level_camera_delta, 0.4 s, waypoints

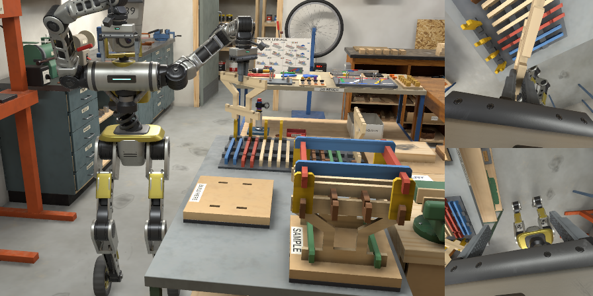R -366 256 1747, 0 100 0, -100 0 -1, 110. L 84 354 1905, 0 100 0, -75 0 -66, 12. Base. Camera 661, 0 32 95, 100 -1 0

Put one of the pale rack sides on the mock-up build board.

R500499501500500500500 L499499501501501500489 B511500515
